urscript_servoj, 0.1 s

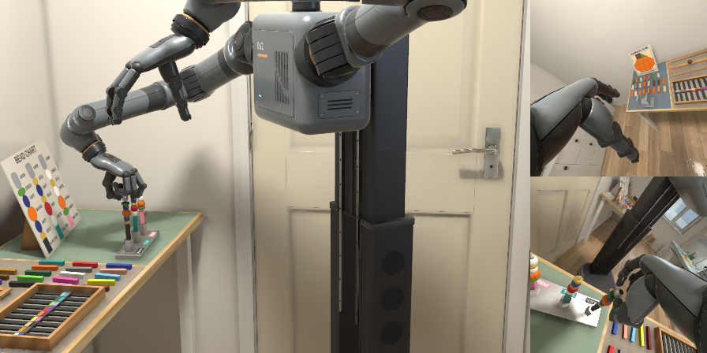R joints 18 67 -29 95 102 -104 -119, 395 -377 154, -6 2 -100, -79 61 6, 11, tips 17 27 107, 26 65 109, 6 44 75, -13 41 67. L joints 78 117 -65 128 -87 56 -143, 464 273 471, 6 -1 -100, -100 0 -6, 96, tips 17 13 122, 29 -106 123, 6 -107 125, -18 -107 121. Torso joints 804. Base. Camera 722 1416 639, -36 -90 -23, -93 38 -2
servoj([0.3125, 1.1615, -0.5132, 1.6518, 1.7745, -1.8070, -2.0838]) # right
rq_move(226) # right
set_thumb([0.017, 0.027, 0.107]) # right
set_index([0.026, 0.065, 0.109]) # right
set_middle([0.006, 0.044, 0.075]) # right
set_ring([-0.013, 0.041, 0.067]) # right
servoj([1.3612, 2.0506, -1.1319, 2.2301, -1.5247, 0.9787, -2.4967]) # left
rq_move(0) # left
set_thumb([0.017, 0.013, 0.122]) # left
set_index([0.029, -0.106, 0.123]) # left
set_middle([0.006, -0.107, 0.125]) # left
set_ring([-0.018, -0.107, 0.121]) # left
set_torso([0.804])
set_base([0.000, 0.000, 0.0000])

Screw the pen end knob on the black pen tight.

servoj([0.3179, 1.1549, -0.5169, 1.6470, 1.7705, -1.8074, -2.0813]) # right
rq_move(242) # right
set_thumb([0.017, 0.032, 0.107]) # right
set_index([0.025, 0.060, 0.109]) # right
set_middle([0.006, 0.043, 0.074]) # right
servoj([1.3606, 2.0551, -1.1330, 2.2309, -1.5219, 0.9761, -2.5007]) # left
